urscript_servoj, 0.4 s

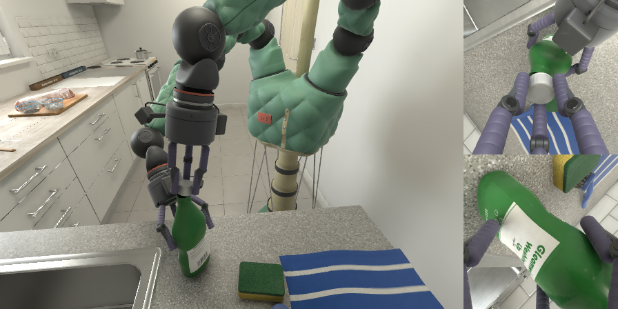R joints -5 79 28 17 39 48 -68, 735 132 992, 18 75 -64, -76 52 39, 88. L joints -5 47 15 61 -27 46 158, 727 137 1141, 25 -2 -97, -64 -75 -15, 29. Torso joints 427. Camera 906 411 1400, -63 -56 -53, -65 76 -3
servoj([-0.0887, 1.3775, 0.4904, 0.3047, 0.6835, 0.8336, -1.1893]) # right
rq_move(34) # right
servoj([-0.0826, 0.8252, 0.2556, 1.0633, -0.4775, 0.8089, 2.7527]) # left
rq_move(183) # left
set_torso([0.427])

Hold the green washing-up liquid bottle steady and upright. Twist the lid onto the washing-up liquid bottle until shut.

servoj([-0.0887, 1.3798, 0.4881, 0.3041, 0.6825, 0.8338, -1.1879]) # right
rq_move(55) # right
servoj([-0.0803, 0.8582, 0.2433, 1.0295, -0.4735, 0.8248, 2.7429]) # left
rq_move(255) # left
